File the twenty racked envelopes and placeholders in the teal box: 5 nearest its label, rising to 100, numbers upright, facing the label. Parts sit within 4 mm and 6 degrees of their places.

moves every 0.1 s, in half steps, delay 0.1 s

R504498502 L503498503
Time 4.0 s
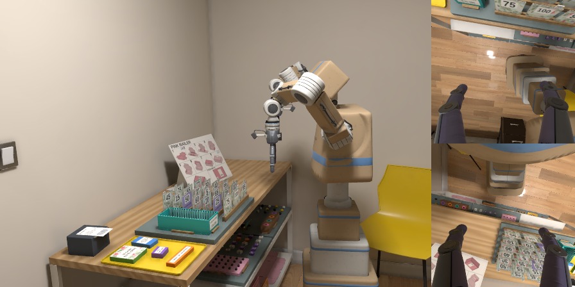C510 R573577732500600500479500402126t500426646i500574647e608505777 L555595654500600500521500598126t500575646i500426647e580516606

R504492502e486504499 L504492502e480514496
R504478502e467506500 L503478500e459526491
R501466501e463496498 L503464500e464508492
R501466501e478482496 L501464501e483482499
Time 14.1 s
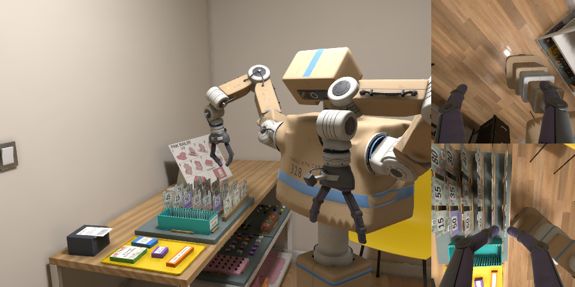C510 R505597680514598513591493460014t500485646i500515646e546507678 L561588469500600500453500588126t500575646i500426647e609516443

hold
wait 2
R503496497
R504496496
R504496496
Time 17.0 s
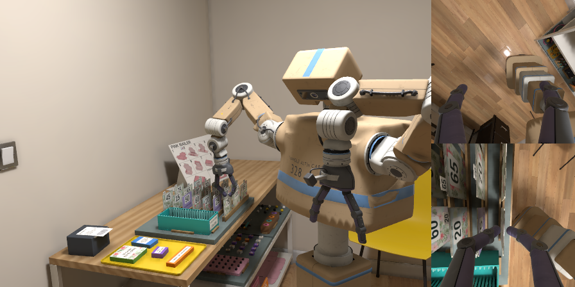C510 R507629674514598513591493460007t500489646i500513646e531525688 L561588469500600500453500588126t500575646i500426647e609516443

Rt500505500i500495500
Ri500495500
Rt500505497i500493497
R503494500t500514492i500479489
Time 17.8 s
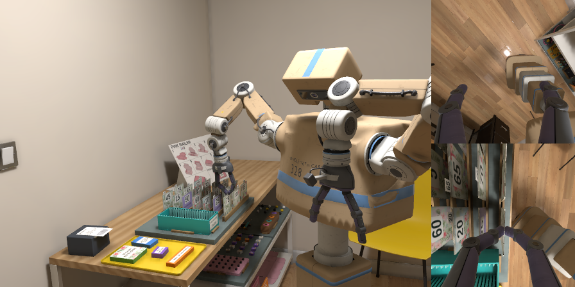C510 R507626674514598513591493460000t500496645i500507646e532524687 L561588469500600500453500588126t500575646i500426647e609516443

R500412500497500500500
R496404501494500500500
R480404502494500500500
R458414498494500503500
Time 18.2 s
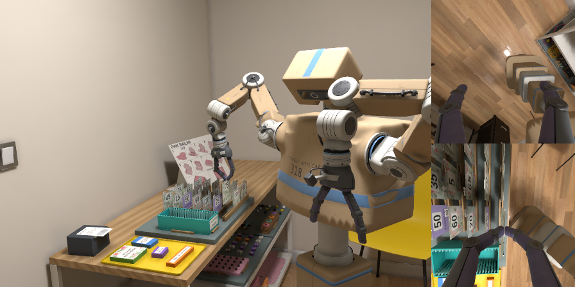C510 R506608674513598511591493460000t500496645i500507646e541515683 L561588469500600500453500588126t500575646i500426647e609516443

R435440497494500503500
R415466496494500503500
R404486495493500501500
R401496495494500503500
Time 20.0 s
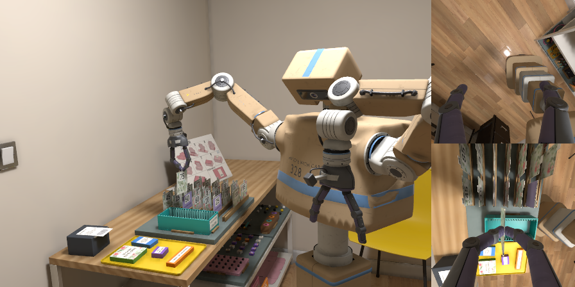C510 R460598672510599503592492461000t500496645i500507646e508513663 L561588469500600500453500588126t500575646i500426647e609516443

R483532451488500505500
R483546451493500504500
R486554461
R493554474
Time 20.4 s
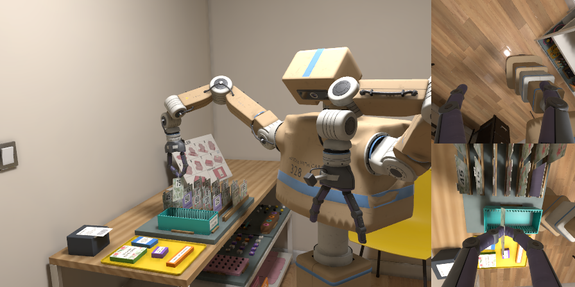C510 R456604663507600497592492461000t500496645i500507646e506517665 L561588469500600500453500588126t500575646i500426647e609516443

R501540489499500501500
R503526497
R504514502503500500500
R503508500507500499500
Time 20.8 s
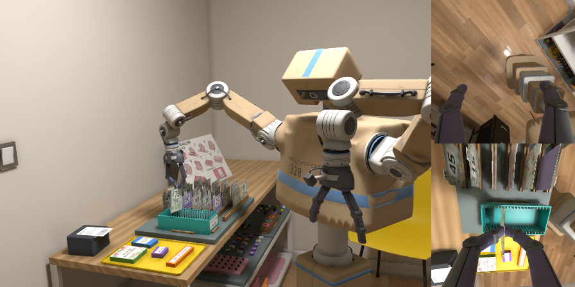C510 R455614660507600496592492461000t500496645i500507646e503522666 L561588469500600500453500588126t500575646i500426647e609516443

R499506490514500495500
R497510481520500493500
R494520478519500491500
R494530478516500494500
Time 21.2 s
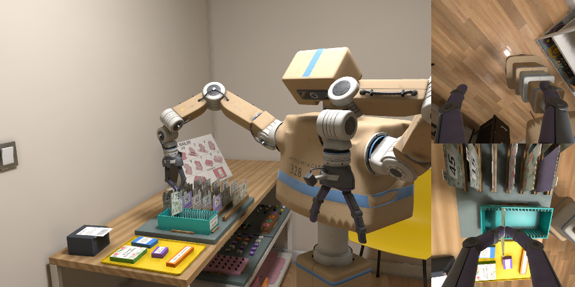C510 R454616658511599505592492460000t500496645i500507646e498522660 L561588469500600500453500588126t500575646i500426647e609516443

R498540486509500498500
R500544494t500523486i500465475
R503536500
R504524502
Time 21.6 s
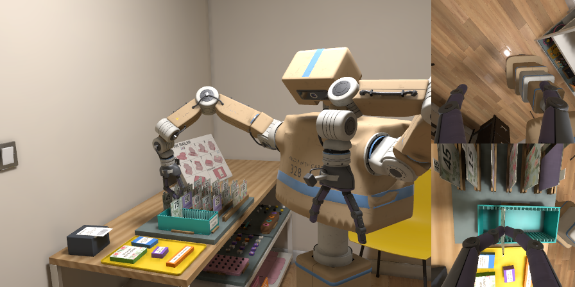C510 R453625656514598513591492460000t500496645i500507646e492526653 L561588469500600500453500588126t500575646i500426647e609516443

R503510500
hold
hold
hold
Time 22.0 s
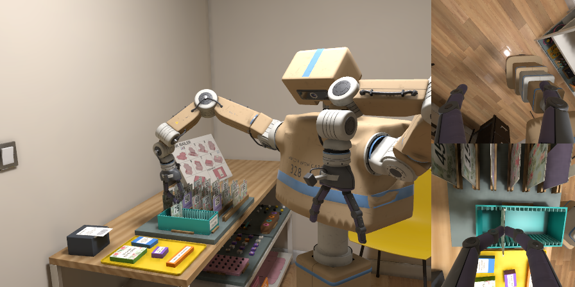C510 R453628656514598512591492460000t500496645i500507646e491529654 L561588469500600500453500588126t500575646i500426647e609516443

hold
Rt500518490i500472483
R503492500t500506497i500490495
R503484500t500499500i500501500
R506474500t500497500i500503500
R518458511t500495500i500504500
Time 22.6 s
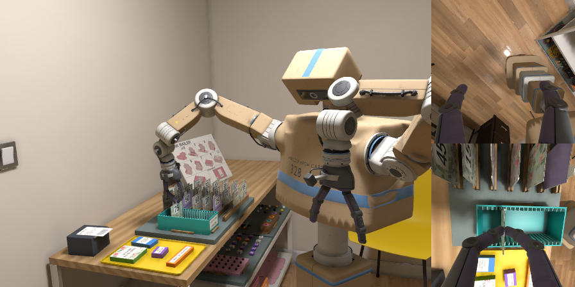C510 R453627656514598512591492460000t500495645i500508646e492528654 L561588469500600500453500588126t500575646i500426647e609516443

R533446522t500490500i500507500
R559460541i500506500
R578482556t500495500i500503500
R587496564
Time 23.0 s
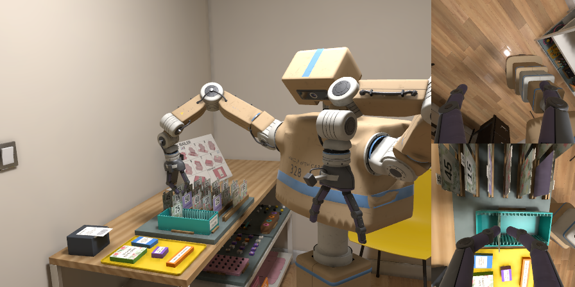C510 R459619660513598512591493460012t500486646i500514646e499522661 L561588469501600500453500588126t500575646i500426647e609516443

R590500567
R592500566
R590498564
R592498566e573482533
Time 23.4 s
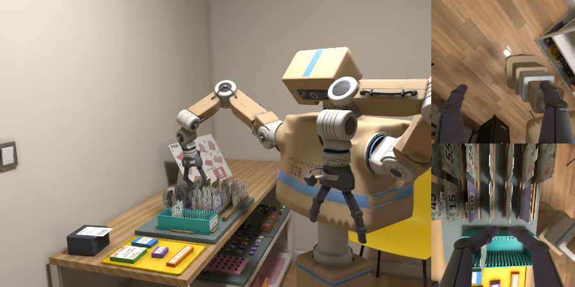C510 R477619674513598512591493460014t500485646i500515646e514521676 L561588469501600500453500588126t500575646i500426647e609516443

R589498565
R592498566
R592498566
R593498567
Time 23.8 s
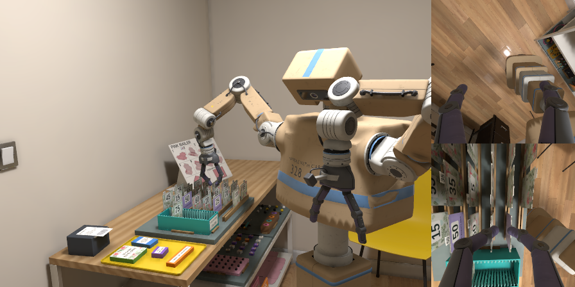C510 R495620687513598512591493460014t500485646i500515646e530517682 L561588469501600500453500588126t500575646i500426647e609516443

R589498565
R586508562503500500500
R579520558
R555534537
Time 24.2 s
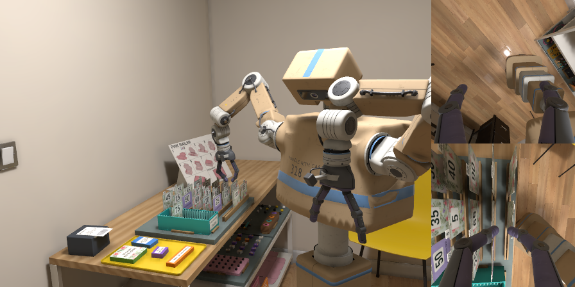C510 R513621700513598512591493460014t500485646i500515646e545514683 L561588469500600500453500588126t500575646i500426647e609516443

R525538515
R507532505
R501518501
hold
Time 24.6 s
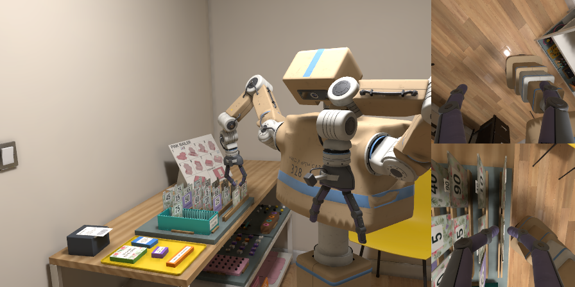C510 R520628705513598513591493460014t500485646i500515646e547518686 L561588469500600500453500588126t500575646i500426647e608516443

hold
hold
R501498499
Rt500504500i500496500
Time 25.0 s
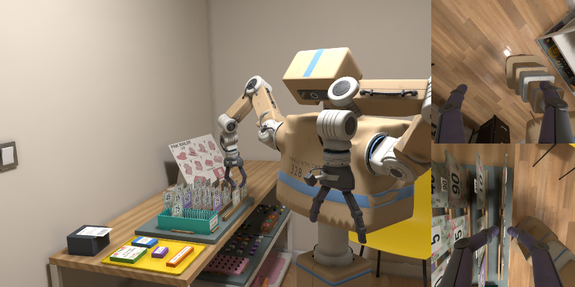C510 R520629705513598513591493460014t500485646i500515646e546519687 L561588469500600500453500588126t500575646i500426647e609516443

hold
Ri500496500
Rt500504500i500496500
Ri500496500
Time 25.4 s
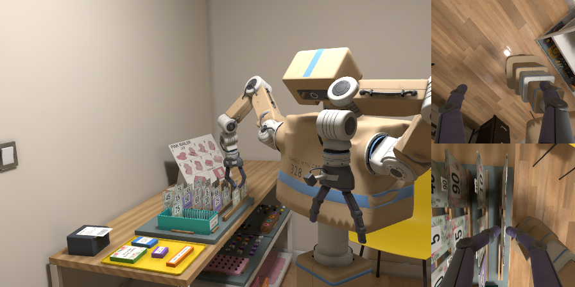C510 R520629705513598513591493460007t500488645i500512646e546519687 L561588469500600500453500588126t500575646i500426647e608516443

Rt500504500i500496500
Rt500504500i500496500
Rt500504500i500496500
Rt500504498i500493497
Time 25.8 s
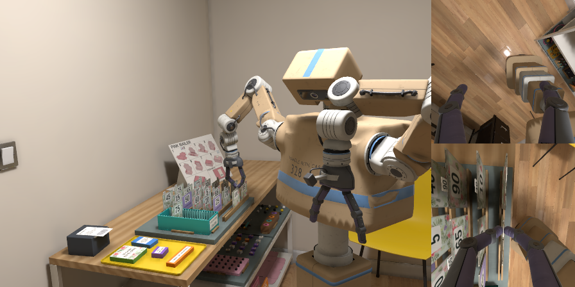C510 R520629705513598513591493460000t500492646i500508647e546519687 L561588469500600500453500588126t500575646i500426647e609516443

Rt500513493i500479488
Rt500521486i500467477
Rt500523486i500466476
hold
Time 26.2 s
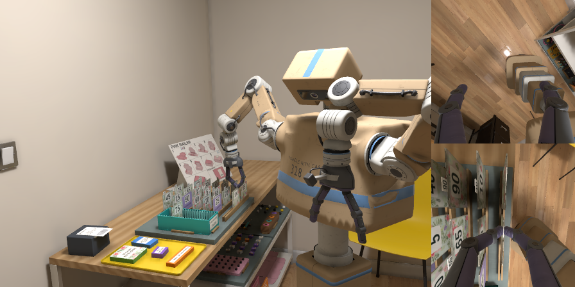C510 R520629705513598513591493460000t500495644i500506645e546519687 L561588469500600500453500588126t500575646i500426647e608516443

Ri500466477
R503492500
R503480500
R501464499
R503438497
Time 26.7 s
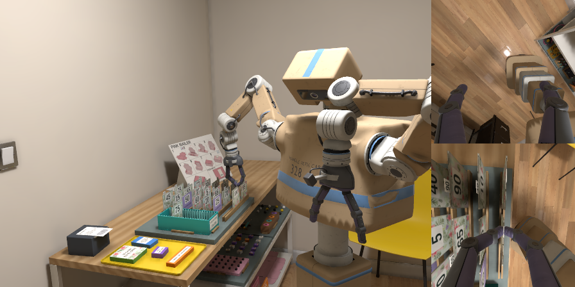C510 R520627705513598513591493460000t500495644i500506645e547518686 L561588469500600500453500588126t500575646i500426647e608516443

R500418497
R496402493497500500500
R484398485e528470475
R463410477496500501500e514500501
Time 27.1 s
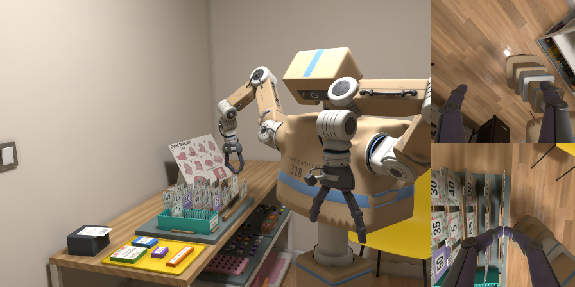C510 R519610704513598513591493460000t500495644i500506645e551509679 L561588469500600500453500588126t500575646i500426647e608516443

R439432471494500503500e482512510
R418460469494500500500e443508506
R405484467494500500500
R400498467
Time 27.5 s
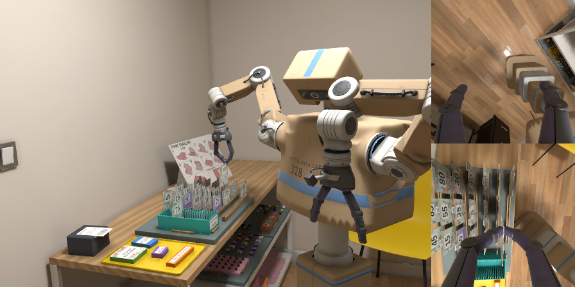C510 R505598699512599510592493461000t500495644i500506645e549509679 L561588469500600500453500588126t500575646i500426647e608516443

R400500467496502501500
R400500467496500504500
R401498468496500504500
R403496467496500504500
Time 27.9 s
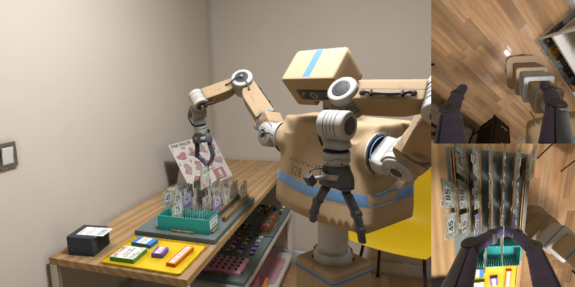C510 R484598692512599507592492461000t500495644i500506645e530511677 L561588469500600500453500588126t500575646i500426647e609516443

R403498467496500504500
R400496467496500504500
R402496470
R416496473
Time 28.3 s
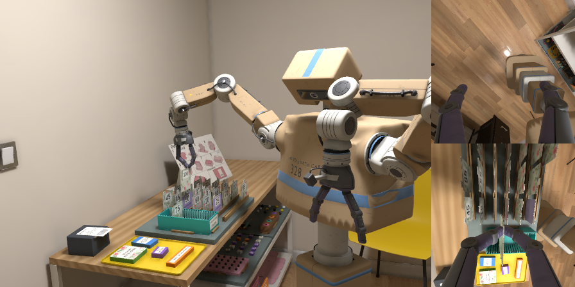C510 R463598685511599504591492460000t500495644i500506645e511515668 L561588469500600500453500588126t500575646i500426647e609516443

R437498478
R460496485
R478494493
R490494498
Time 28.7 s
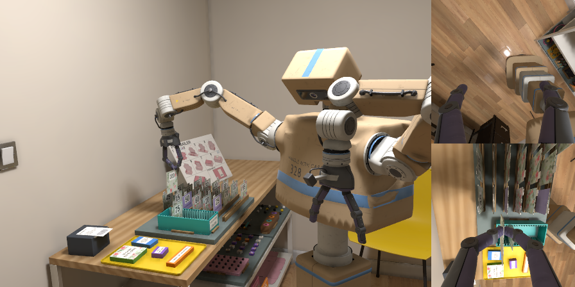C510 R450598682510599504591492460000t500495644i500506645e498520657 L561588469500600500453500588126t500575646i500426647e609516443

R499496499499500501500
hold
hold
hold
hold
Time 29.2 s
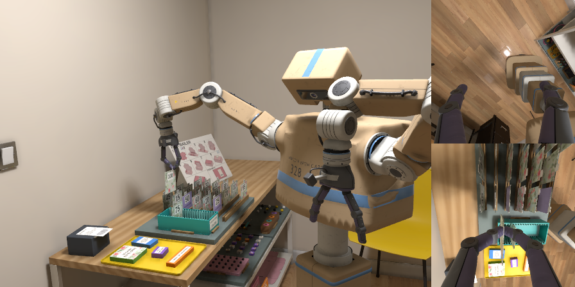C510 R449598681510599503592492461000t500495644i500506645e497521656 L561588469500600500453500588126t500575646i500426647e609516443

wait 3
R498502483493500504500
R492514467487500506500
R487532455487500506500
R484546452491500502500
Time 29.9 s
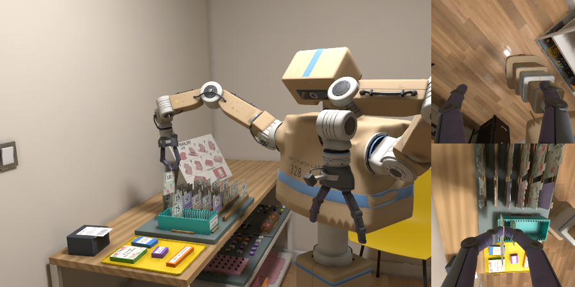C510 R448600678508600499592492461000t500495644i500506645e498521658 L561588469500600500453500588126t500575646i500426647e609516443

R488556460496500501500
R493554474
R499542487
R502526496
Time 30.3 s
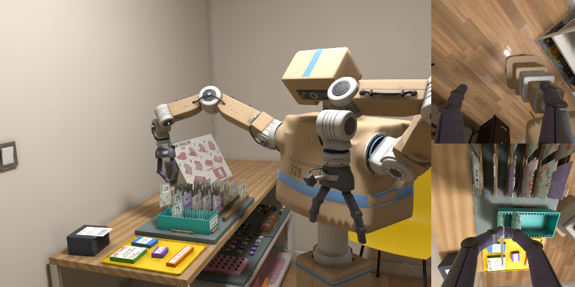C510 R445611670507600495592492461000t500495644i500506645e496526660 L561588469501600500453500588126t500575646i500426647e609516443

R504512502503500500500
R504506502507498499500
R500504492514500495500
R497506481519500494500
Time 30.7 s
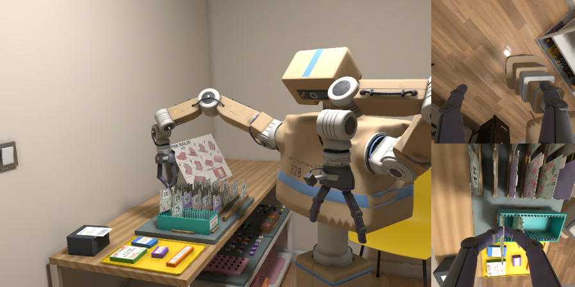C510 R445616670507600497592492461000t500495644i500506645e495528660 L561588469500600500453500588126t500575646i500426647e609516443

R493516477520500493500
R494528478516500494500
R498538486510500496500
R502542493
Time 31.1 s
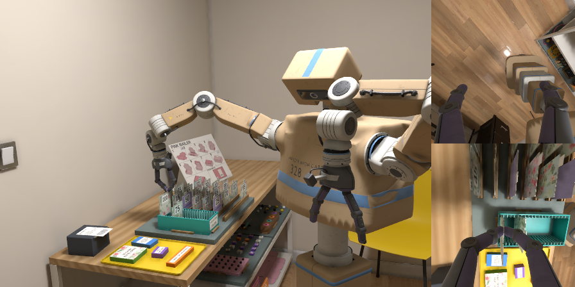C510 R443620667513599510591492460000t500495644i500506645e489530651 L561588469500600500453500588126t500575646i500426647e609516443

R503534500
R504524502499500501500
R503510500
hold
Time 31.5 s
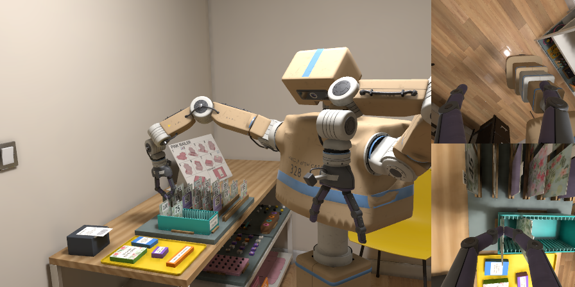C510 R443627666513598512591492460000t500495644i500506645e487535650 L561588469500600500453500588126t500575646i500426647e609516443

hold
hold
Rt500511494i500481490
R503492500t500500499i500499500
R504484499t500498500i500502500
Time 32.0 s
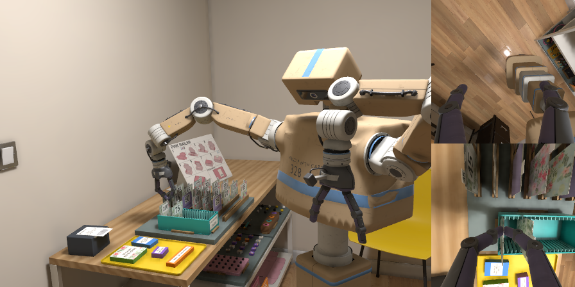C510 R443628666513598511591492460000t500494645i500506646e487535651 L561588469500600500453500588126t500575646i500426647e609516443

R506474500t500497500i500504500
R519458509t500494500i500506500
R536446522t500493501i500507500
R559458541e540468553
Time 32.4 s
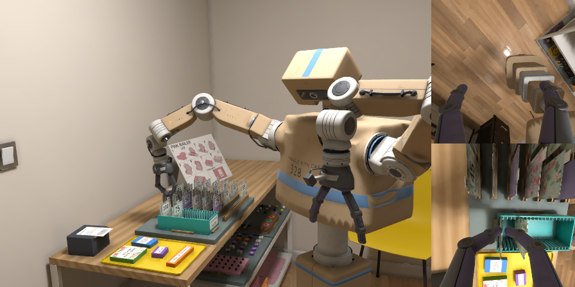C510 R445622667513599511592493460006t500489645i500511646e489532652 L561588469501600500453500588126t500575646i500426647e609516443

R581480557i500503501
R589496563
R593498564
R592498563
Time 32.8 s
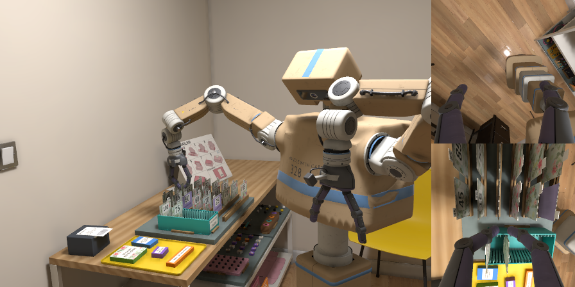C510 R461618679512599511592493461014t500485646i500515647e501526667 L561588469501600500453500588126t500575646i500426647e609516443

R592498563503500497500
R592498563
R592498563
R592498563
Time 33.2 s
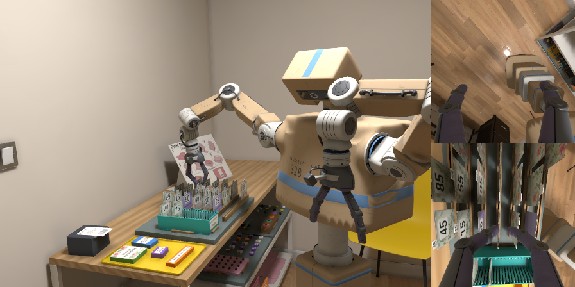C510 R479619691513599512592493461014t500485646i500515647e517525680 L561588469501600500453500588126t500575646i500426647e609516443

R596498564
R593498564
R590496561
R592496563
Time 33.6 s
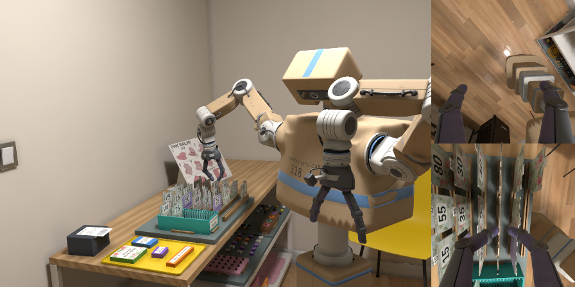C510 R498619705513598512592493461014t500485646i500515647e532521685 L561588469500600500453500588126t500575646i500426647e609516443

R592496563503502500500
R592498566
R590500564
R589508563501500499500
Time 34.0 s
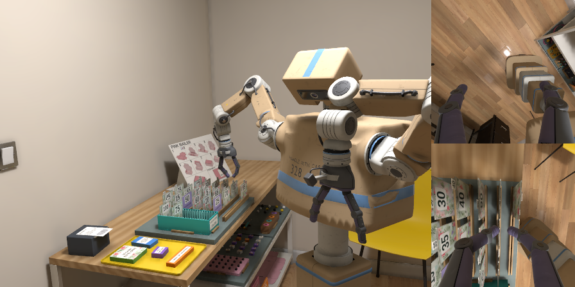C510 R516620717513598512591493460014t500485646i500515647e545518686 L561588469500600500453500588126t500575646i500426647e609516443

R581518557
R555532537
R525540515
R507532502
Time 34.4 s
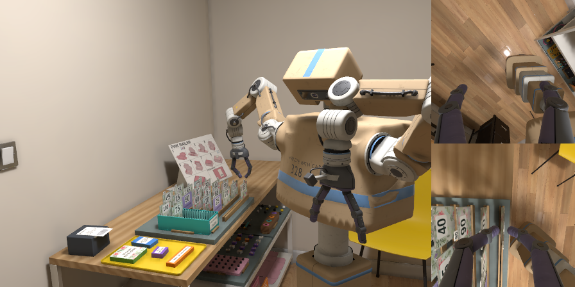C510 R530625727513598512591493460014t500485646i500515647e552520688 L561588469500600500453500588126t500575646i500426647e608516443

R501518499
hold
R503500497
hold
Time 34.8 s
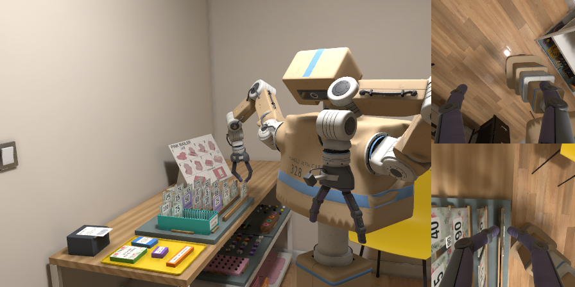C510 R530629727513598513591493460014t500485646i500515647e551523689 L561588469500600500453500588126t500575646i500426647e608516443

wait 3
R503496500
hold
hold
R501498499t500504501i500494500
hold
Rt500505500i500494500
